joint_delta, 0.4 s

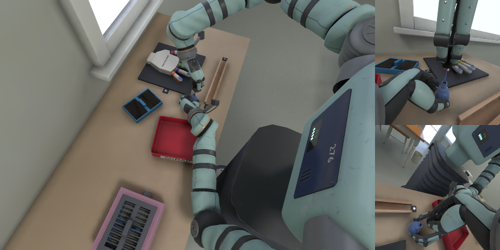R joints 73 57 -82 88 151 -94 -79, 414 -196 912, 0 -1 -100, -81 59 0, 9, tips 13 27 105, 21 47 105, 5 49 105. L joints 32 1 -58 80 3 -44 113, 417 -193 823, 2 -78 -63, -100 -4 1, 25, tips 13 -19 104, 19 -56 106, 3 -57 105. Torso joints 291. Base. Camera 268 227 1513, 15 -40 -90, -90 -44 5

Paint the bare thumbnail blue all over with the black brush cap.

R469580521582441692621491t502518493i498493497m500490495 L500500500499499501500485t502471490i498520493m500512496 B500500500
